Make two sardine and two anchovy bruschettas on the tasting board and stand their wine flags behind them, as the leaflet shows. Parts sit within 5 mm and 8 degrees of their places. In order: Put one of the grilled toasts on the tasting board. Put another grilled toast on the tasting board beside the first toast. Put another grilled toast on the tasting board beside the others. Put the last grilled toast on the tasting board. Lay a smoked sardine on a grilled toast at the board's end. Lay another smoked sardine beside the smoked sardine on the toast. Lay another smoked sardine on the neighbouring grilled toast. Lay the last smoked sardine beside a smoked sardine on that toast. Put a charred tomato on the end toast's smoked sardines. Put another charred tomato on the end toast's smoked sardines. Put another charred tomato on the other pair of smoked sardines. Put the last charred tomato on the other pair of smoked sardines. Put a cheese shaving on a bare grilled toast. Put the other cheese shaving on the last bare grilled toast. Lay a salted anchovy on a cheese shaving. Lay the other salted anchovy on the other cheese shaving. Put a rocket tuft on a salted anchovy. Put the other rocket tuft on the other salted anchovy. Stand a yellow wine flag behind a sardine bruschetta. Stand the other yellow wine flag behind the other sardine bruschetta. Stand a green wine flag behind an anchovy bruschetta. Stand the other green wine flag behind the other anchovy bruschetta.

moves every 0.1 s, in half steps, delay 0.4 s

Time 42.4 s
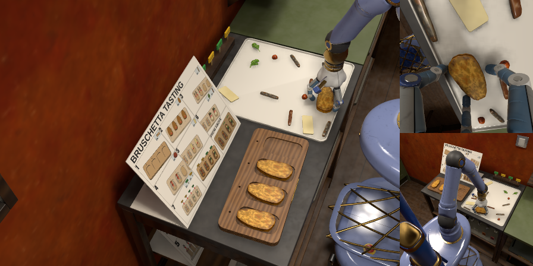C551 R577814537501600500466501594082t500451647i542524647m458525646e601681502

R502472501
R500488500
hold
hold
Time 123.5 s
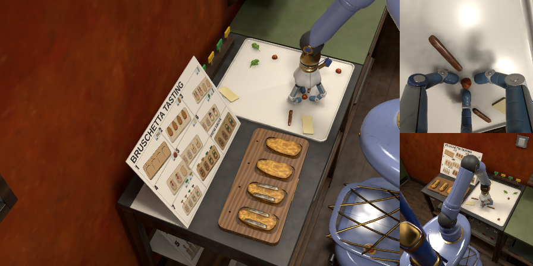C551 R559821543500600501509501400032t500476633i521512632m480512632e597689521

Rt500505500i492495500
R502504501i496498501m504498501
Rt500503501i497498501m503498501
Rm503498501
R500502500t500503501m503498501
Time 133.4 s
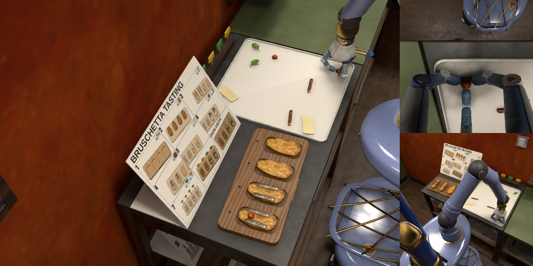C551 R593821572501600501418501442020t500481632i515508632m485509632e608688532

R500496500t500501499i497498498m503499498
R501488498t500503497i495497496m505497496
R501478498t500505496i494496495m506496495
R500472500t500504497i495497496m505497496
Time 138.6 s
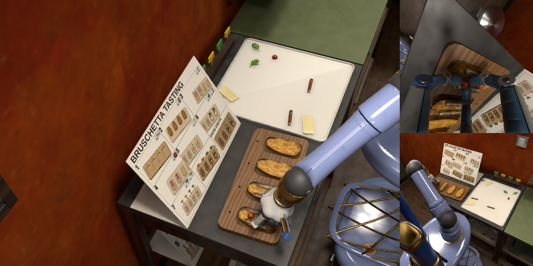C551 R513811423470594512412467533015t500482633i512507632m488507632e593704441

R508456549499500497500t500501500i502501500
R511462587
R515478617498502495500i501501500
R518490636499502493500
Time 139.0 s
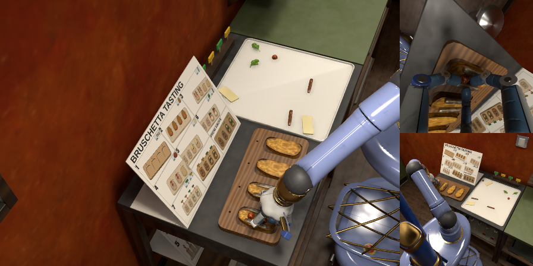C551 R513808423470594512412467533020t500480633i515508632m485508632e594701443

R518498642499502493500
R519500640497502492500
R520500639497502492500
R519500640498502490500
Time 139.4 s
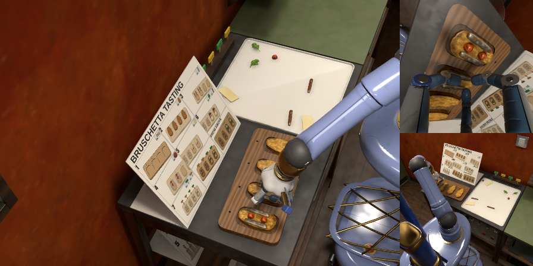C551 R517801447473596511411470534022t500481633i516509632m483509632e596690457

R518502642498502490500
R518502642498502490500
R519500640498502490500
R519500640498502490500
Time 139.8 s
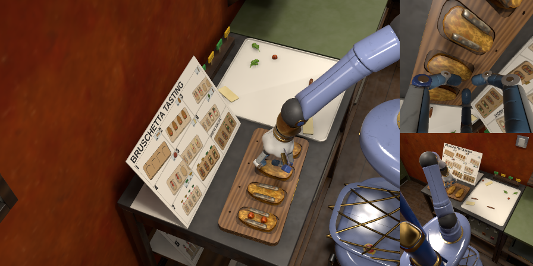C551 R521801477478597509410476536022t500481633i516510632m483509632e595685474

R517500640497502492500
R519502640497504492500e488512560
R518502642497502492500e485516561
R518502638499502491500e483520565
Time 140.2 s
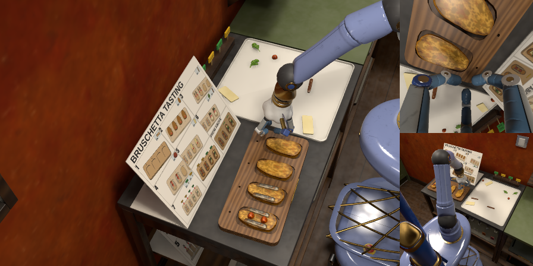C551 R525802503484598507409482537022t500481633i516510632m483509632e593684490

R518500642499502491500e484526569
R520500643499502493500
R520502639499502493500
R519502640499502493500
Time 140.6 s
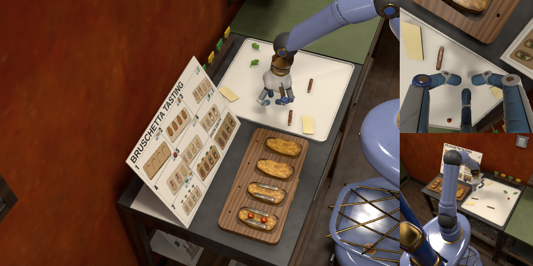C551 R529802532490599504409489539022t500481633i516510632m483509632e590687504

R518502638499502493500
R518502631498502495500
R516502615
R513502588501500498500
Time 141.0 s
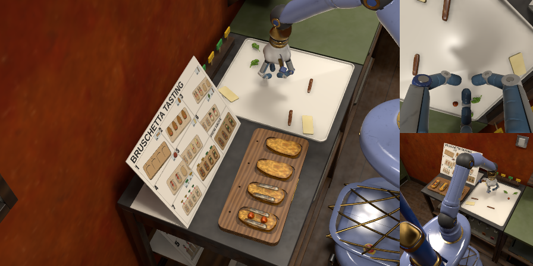C551 R534802562496600502409496541022t500481633i516510632m483509632e587695519

R507500560
R502500531
hold
R501500503
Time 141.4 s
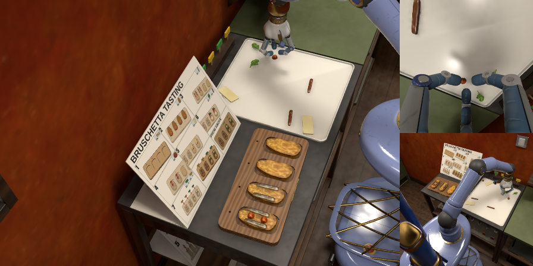C551 R538803590500600500409500541022t500481633i516510632m483509632e586706533

hold
hold
hold
hold
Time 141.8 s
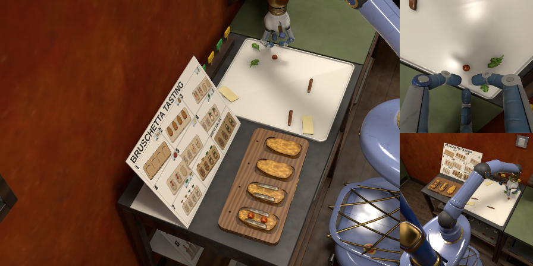C551 R539803594501600501409500541022t500481633i516510632m483509632e586708536

R500522500t500495500i504502500m496503500
R500548500
R500568500
R500574500500502500500i502501500
R500560500m499500500
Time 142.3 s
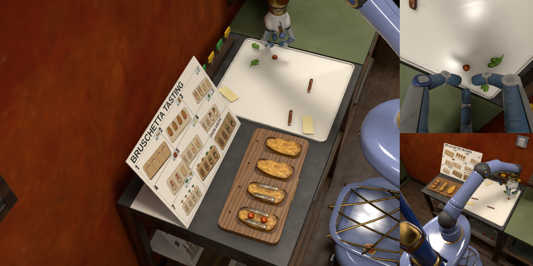C551 R539804594500600501409500541024t500480633i517510632m483510632e585708536

R498538499
R498516499
hold
R500502500
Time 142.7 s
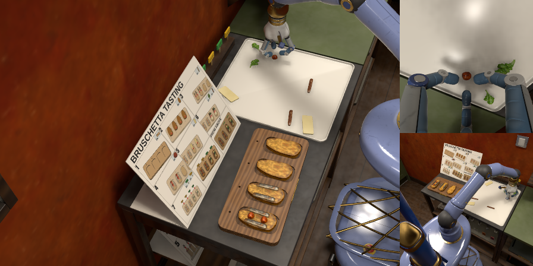C551 R539819594501600501409501542032t500476633i521512632m479512632e583715539

hold
Rt500503500i498499500m502499500
Rt500505500i493496500m507496500
Ri492495500m508495500
R500504500t500503501i496498501m504498501
Rt500503500i497498500m503498500
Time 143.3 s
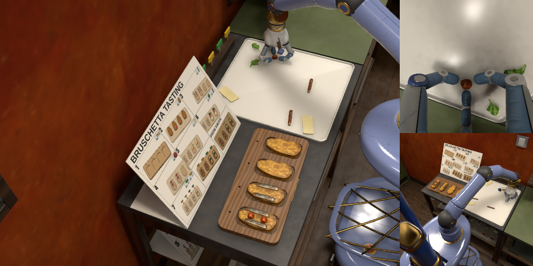C551 R539821594501600501409500542031t500477632i520512632m479512632e582716539

hold
Rt500503500i500500501
R500498500t500500499i498499499m502499499
R500490500t500502498i495498497m504498497
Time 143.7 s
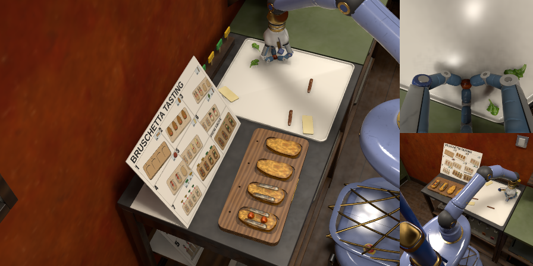C551 R539821594501600501409500542018t500482632i514508632m486508632e582716539

R500482500t500503497i493496495m507496495
R501474498
R500472500
R500474500t500504498i494498497m505497497
R500484500
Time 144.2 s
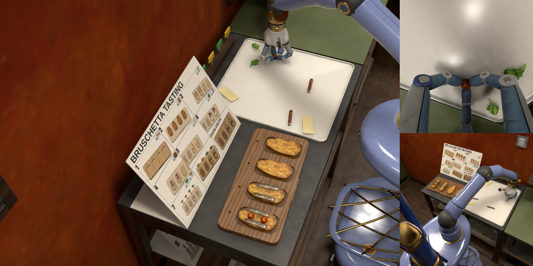C551 R539819594501600501409500542015t500483631i512507631m487507632e583715539

hold
hold
hold
R500480496
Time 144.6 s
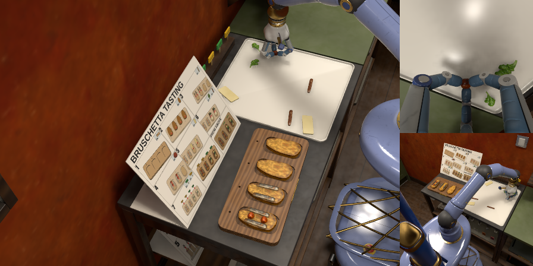C551 R539814594500600501409500542015t500483631i513507631m488507632e584713538

R497458486
R495444456501498503500
R489446424
R482460393502498505500
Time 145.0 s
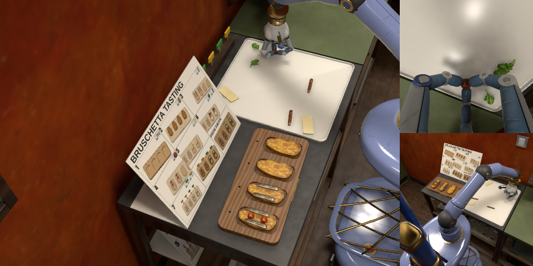C551 R538811594500600501409500542015t500483632i512507632m487507632e584712537

R479478374502500505500
R480490363501498507500
R480496363501498507500m505496496
R480500363501498507500e509464423
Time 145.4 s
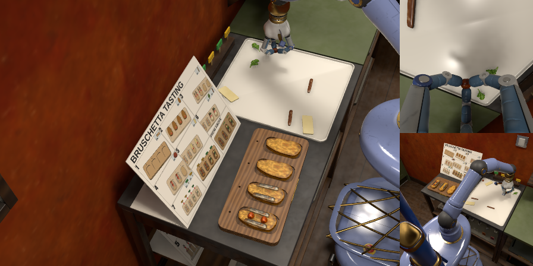C551 R535802576497600503409496541015t500483631i512507631m487507632e587700527

R480500363501498507500
R478498362503498508500
R480498363502498510500
R480500363502498510500
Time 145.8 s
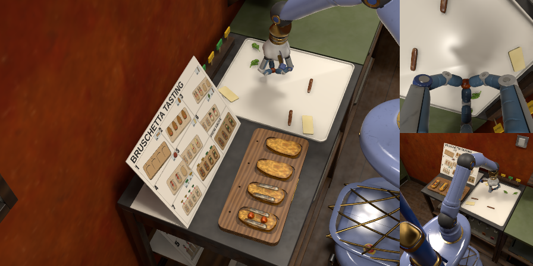C551 R530801547491599505409490540014t500483632i512507631m487507632e590690511

R480500363503498508500
R480500363503496508500
R480500363502496510500
R480500363502498510500
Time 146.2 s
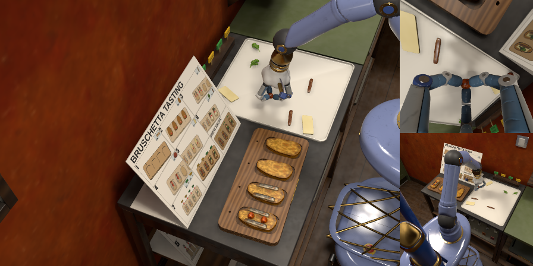C551 R526801522485599507409483538014t500483632i512507631m487507632e592685496

R480500363503498508500
R478500362503498508500
R479500365501498507500
R479504365501498507500
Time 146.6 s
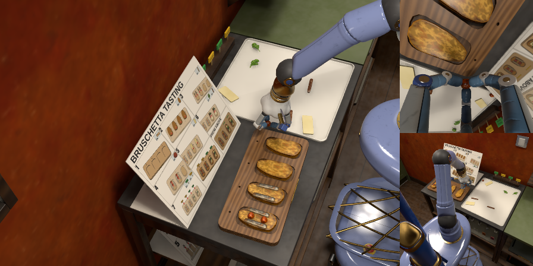C551 R521801493478597510410476536014t500483632i512507631m487507632e594684481

R481512370501498507500
R484526393502498505500
R489538424500498504500
R493540460
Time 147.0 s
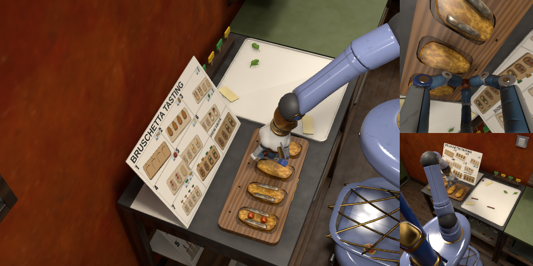C551 R516801464473596511411471534014t500483632i512507631m487507632e594688464

R497532486i495497497m505495496
R501520498
hold
hold
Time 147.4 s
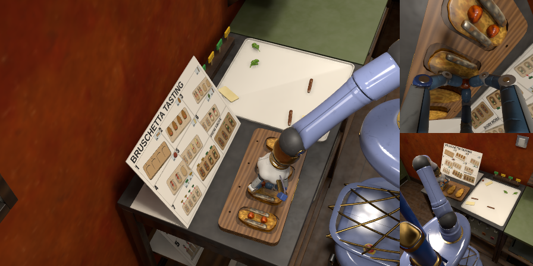C551 R513808447470595512411468533015t500483632i512507631m487507632e592695453

R499500502
hold
hold
hold
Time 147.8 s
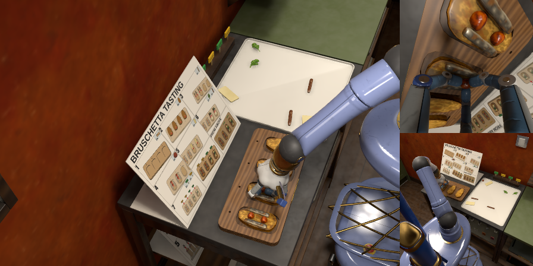C551 R513811447470595512411468533014t500483632i512507631m487507632e591696452

Rt500502499i498498499m503498498
R501502503t500501500i499500500m501500500
Rt500499500i501501500m499500500
R499498502t500498500i502501500m498501500
R500488500
R500474500i502501500m498501500
R500462500i502502500m498501500
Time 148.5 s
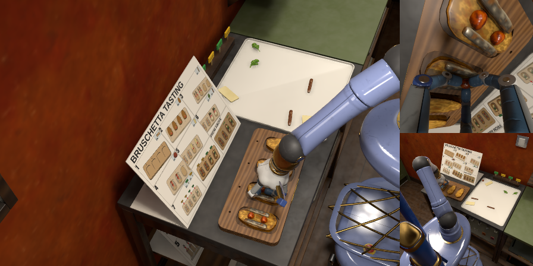C551 R513811447470595512411468533015t500483632i513507632m487507632e591696453

R500458500m498501500
R501472498i501501501m499501501
Rt500500501
hold
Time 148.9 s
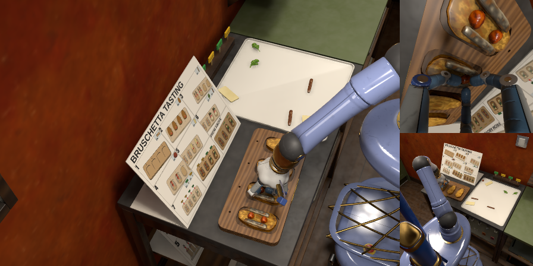C551 R513807447470595512411468533019t500481632i515508632m485508632e593694454

hold
R505500524503496499500t500497500i503502500m498502500
R509498550504488500500t500492500i507504500m493505500
R515496582507478499500t500487501i512507501m488507501
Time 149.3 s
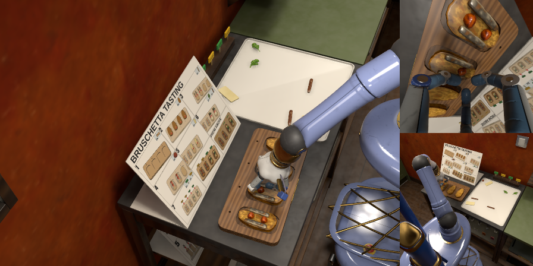C551 R513803447470595512411468533022t500481633i516509633m483509633e594693455

R519496608512468497500t500487505i514508507m485508507
R523496629515458495500t500484513i514508513m486508513
R526496639518452494500
R527496642518448494500i506504507m494504507
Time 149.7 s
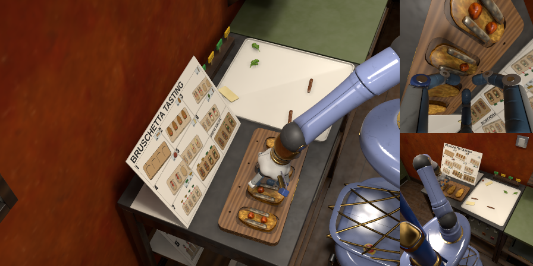C551 R515803456470595512409468524037t500473633i522513633m478513633e595690460

R523496640520444493500m498501502
R515496639520442493500i501501501
R504496640522442494500t500499500
R483498638522444494500t500499500
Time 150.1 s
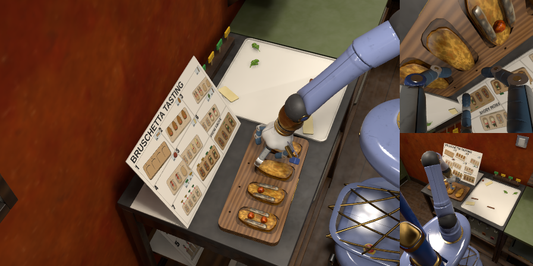C551 R520802481469594513405470494068t500458645i536521645m463521645e596683477

R459500633520444493500
R431502621520448493500
R408504609519450495500
R387506587517456496500
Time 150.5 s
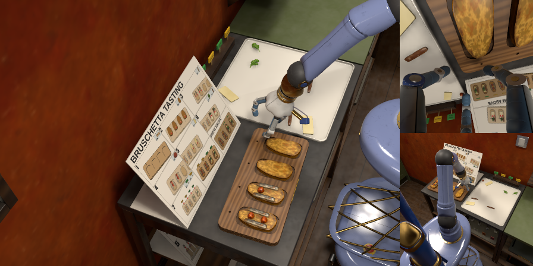C551 R521801514468594513418480446072t500457646i538522647m462522646e596683497

R375506571514464497500
R373506555509480499500
R383506541504494502500
R408504528
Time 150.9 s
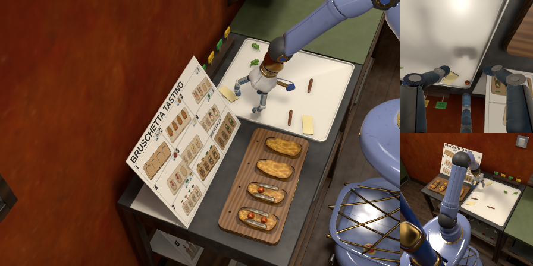C551 R507802535468594514439491421072t500456646i538522647m462522646e587693515

R436504518
R465502507
hold
R496498498
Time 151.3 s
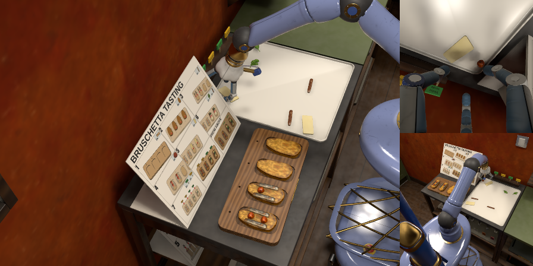C551 R482804546468594514450496414072t500456646i538522647m462522646e573713522

hold
hold
hold
hold
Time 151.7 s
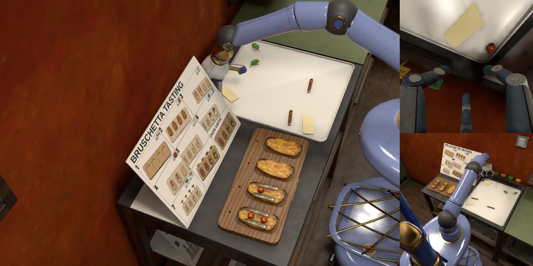C551 R476804548468594514450496414072t500456646i538522647m462522646e570717522

R500514500
R499530502
R499540502
R499538502
R499530502
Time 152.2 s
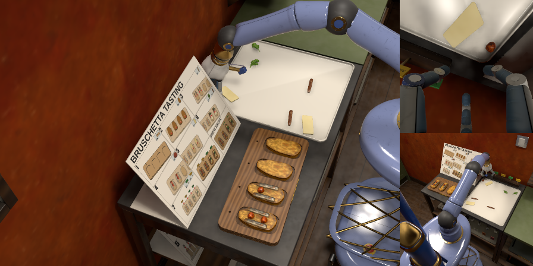C551 R475805548467593515450496414072t500456646i538522647m462522646e570717522

R500522500
R503510497
R508502492
R511502494
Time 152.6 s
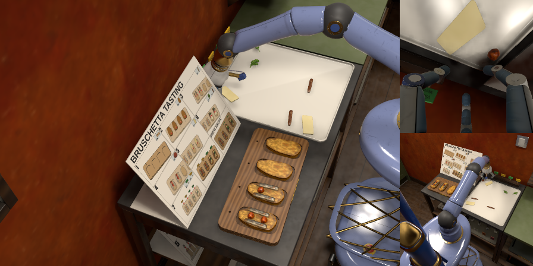C551 R475813548467593515450496414072t500456646i538522647m462522646e568722522

R516500494i502500500
R519500497
R521500496i503500500
R521500496i503500500
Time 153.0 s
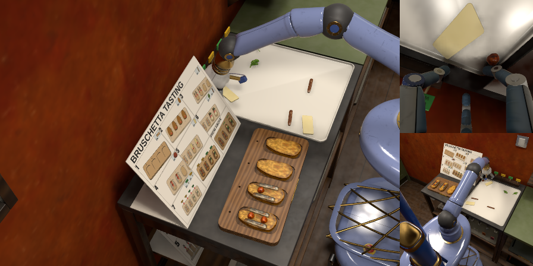C551 R476814547467593515450496414071t500456646i536522646m462522646e569720522

R521500496
R519500497
R519500497i503500501
R512500497
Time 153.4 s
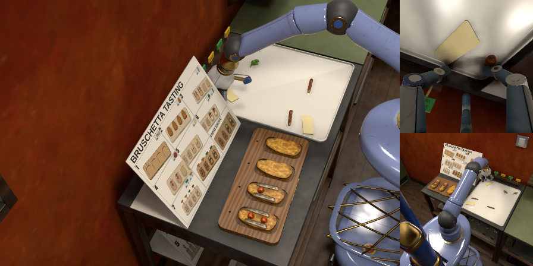C551 R481814546467593515450496414071t500456646i537522646m462522646e571716522

hold
hold
R500502500
hold
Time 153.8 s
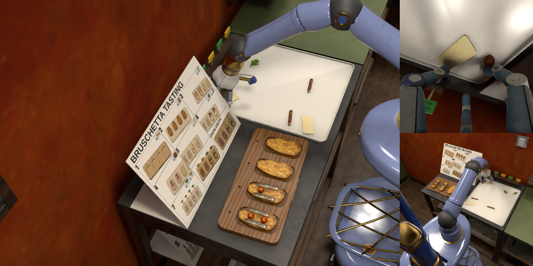C551 R484814546467593515450496414072t500456646i538522646m462522646e573713522

hold
R509502499i504501500
R517502501
R523500501
R523500501
R522500500i504500501
R522502500
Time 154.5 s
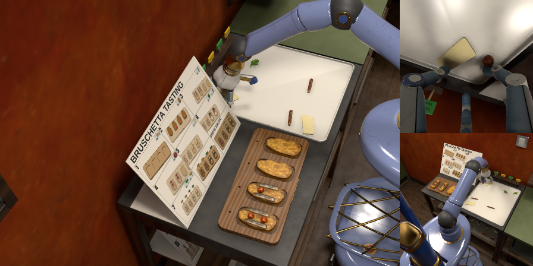C551 R486814546467593514450496414071t500456646i537522646m462522646e574712522

R522502500
R520502500
R511502500i504499501
hold
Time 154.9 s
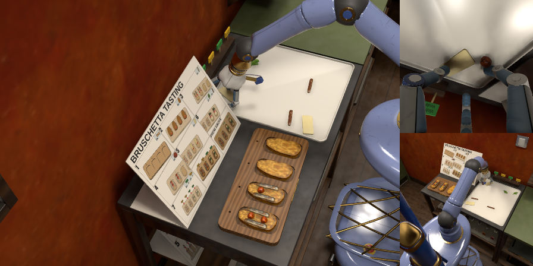C551 R490814546467593514450495414072t500456646i539523646m462522646e576708522

hold
R503478499t500503497i500498497m502499497
R504454495500500496500t500507492i493495490m507496490
R513444484488510477500t500510489i489495487m510494487
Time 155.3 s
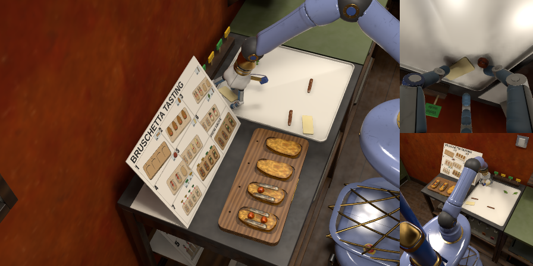C551 R493814546467593514449495414072t500456646i538523647m462522646e577707522

R524452473477520458500t500511490i489495490m510495490
R528472470476522455500t500509494i490495495m509495495
R525490472483516463500t500505497i493496498m503499498
R517500481492508479500i498498499m504498499
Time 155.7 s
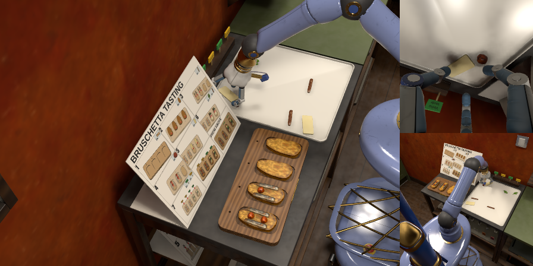C551 R494808545470594514448496414060t500462641i533519641m468518640e579704521

R506502492495504491500t500502499i498498499m503498500
R503500499t500494503i497498499m502498500
Rt500500499i494497497m506496498
Rt500502499i499500499m501500499
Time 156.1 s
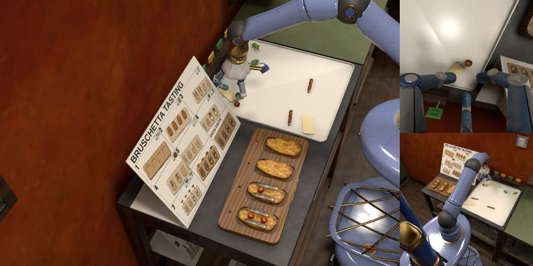C551 R500803538499600502436501423038t500473633i522513633m477514632e575709521

Rt500507497i498499499m503499498
Rt500503500i502501501m498501501
R500500500t500501500i500500501m500500501
Rt500500501i502501502m498501502
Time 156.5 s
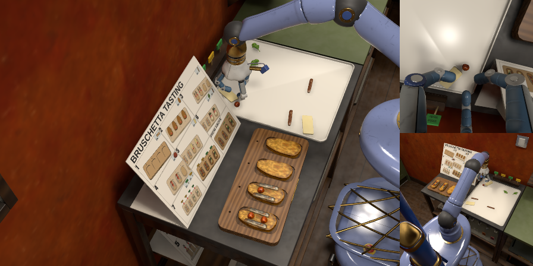C551 R501803538500600501436500423033t500471633i519511631m481511632e575710521

Ri501501501m499501501
R500504500
R502522501
R502546501
R501566503
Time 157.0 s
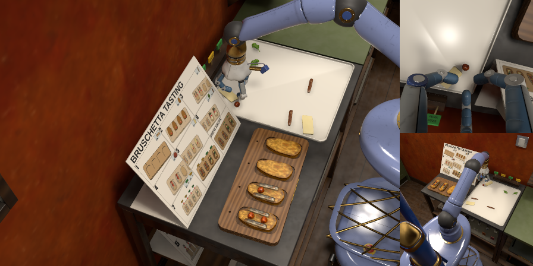C551 R501803538500600501436500423032t500476633i520512633m480512633e575710521

R500574500
R502562501
R502538501
R500516500
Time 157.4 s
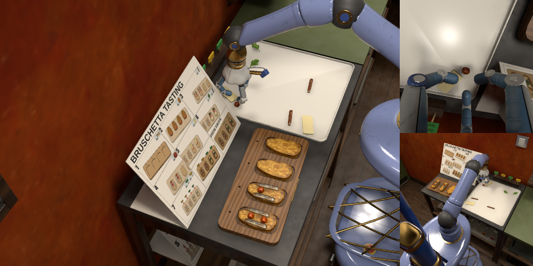C551 R501812539500600501436501423032t500476633i520512633m480512633e573714522

hold
R501502498
Ri501500500m499500500
Rt500503500i498498500m502498500
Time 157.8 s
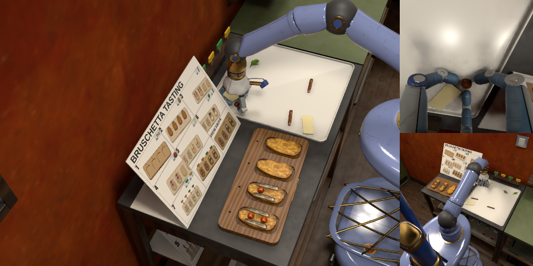C551 R501821539500600501436500423032t500476633i520512633m480512633e570718523

R500502500501500498500t500509500i496497500m504497500
Rt500505500
R500504500t500503500i496498500m504498500
Rt500502500i496498500m504498500
Ri496498501m504498501
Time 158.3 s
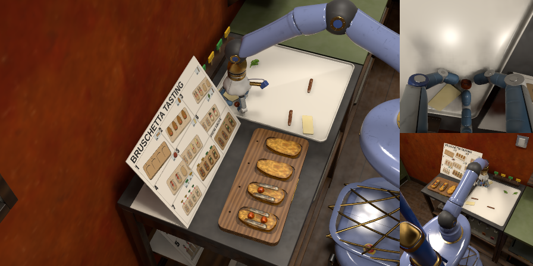C551 R501821539500600501436501423027t500479632i519511632m481511632e570718523

R500502500t500503501
R500498500t500500499i499499499m501499499
R500492500t500501498i496498497m504498497
R500482500t500503497i494497495m506497495
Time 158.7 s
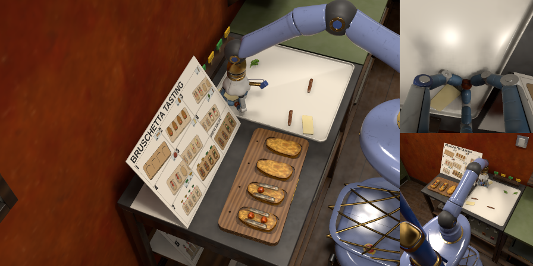C551 R501821539500600501436501423017t500484632i514508632m486508632e570719523

R503474499
R501472498t500504498i494497496m506497496
R500474500i494496497
R500484500i495496497
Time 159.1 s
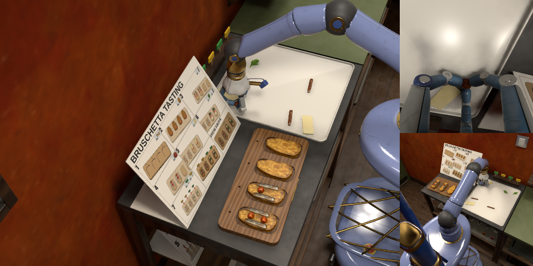C551 R501818539501600501436501423015t500484631i513507631m487507631e571718523

hold
R500498500
hold
R500496500
